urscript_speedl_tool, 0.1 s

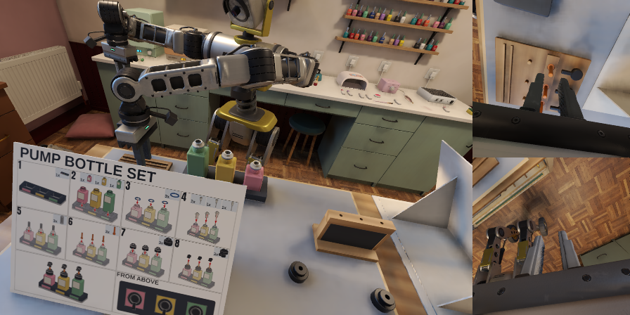R -376 309 795, 1 100 0, -89 1 46, 23. L -214 399 464, 0 100 0, -14 0 -99, 23. Base. Camera 533, 7 62 78, 99 -11 0

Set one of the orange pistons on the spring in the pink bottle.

speedl(in_tool([-0.001, 0.005, 0.004, 0.00, 0.00, 0.00]), a=5) # right
rq_move(201) # right
speedl(in_tool([-0.023, 0.003, 0.091, 0.00, 0.00, 0.00]), a=5) # left
rq_move(201) # left
set_base([0.000, 0.000, 0.00])
